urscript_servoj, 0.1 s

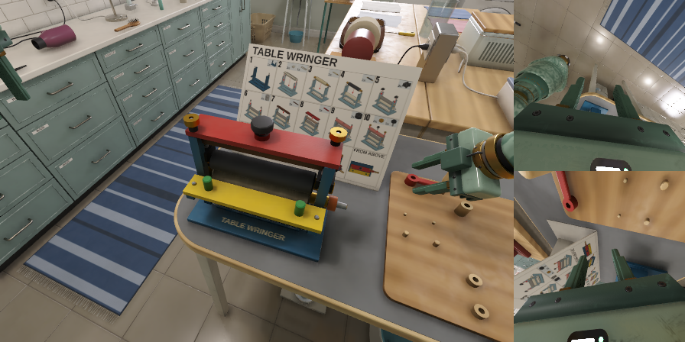R joints 133 58 -140 107 108 -37 -41, 563 -282 127, 43 34 -84, -90 6 -44, 44. L joints 140 64 -117 83 -121 127 -116, 496 463 287, 0 1 -100, 100 5 0, 54. Torso joints 262. Base. Head 7 45. Camera 178 9 499, 70 8 -71, 12 -99 0
servoj([2.3250, 1.0180, -2.4428, 1.8735, 1.8883, -0.6461, -0.7118]) # right
rq_move(153) # right
servoj([2.4486, 1.1216, -2.0397, 1.4431, -2.1052, 2.2175, -2.0314]) # left
rq_move(130) # left
set_torso([0.262])
set_base([0.000, 0.000, 0.0000])
set_head([0.1171, 0.7910])

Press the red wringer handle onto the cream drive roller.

servoj([2.2218, 0.9220, -2.3035, 1.6006, 2.1289, -1.0046, -0.6915]) # right
servoj([2.4502, 1.1213, -2.0399, 1.4418, -2.1053, 2.2192, -2.0333]) # left
set_base([0.000, 0.000, 0.0004])
set_head([0.1181, 0.7913])
